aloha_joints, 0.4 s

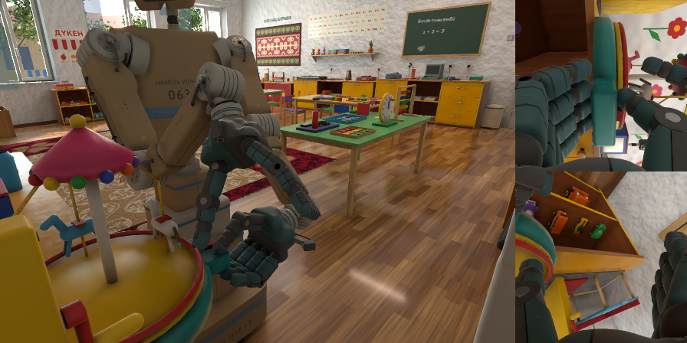R joints 38 5 104 -15 -101 -29, 674 -257 865, 59 -26 -76, 72 58 36, 156, tips 0 -96 180, 43 93 184, 14 93 184, -14 93 184, -43 93 184. L joints 50 -11 22 97 -66 63, 579 -244 734, 6 -100 -1, 0 -1 100, 30, tips 0 33 180, 43 -23 184, 14 -23 184, -14 -23 184, -43 -23 184. Torso joints 392. Camera 1003 -554 1107, -68 65 -34, 69 72 -2
[0.865, -0.195, 0.390, 1.698, -1.160, 1.100, 0.19, 0.000, 0.033, 0.180, 0.043, -0.023, 0.184, 0.014, -0.023, 0.184, -0.014, -0.023, 0.184, -0.043, -0.023, 0.184, 0.657, 0.088, 1.817, -0.257, -1.763, -0.512, 1.00, 0.000, -0.096, 0.180, 0.043, 0.093, 0.184, 0.014, 0.093, 0.184, -0.014, 0.093, 0.184, -0.043, 0.093, 0.184, 0.392]

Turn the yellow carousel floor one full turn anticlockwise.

[0.863, -0.195, 0.392, 1.702, -1.159, 1.103, 0.10, 0.000, 0.020, 0.177, 0.043, -0.015, 0.181, 0.014, -0.015, 0.181, -0.014, -0.015, 0.181, -0.043, -0.015, 0.181, 0.662, 0.133, 1.677, -0.241, -1.627, -0.510, 1.00, 0.000, -0.097, 0.180, 0.043, 0.093, 0.184, 0.014, 0.093, 0.184, -0.014, 0.093, 0.184, -0.043, 0.093, 0.184, 0.392]
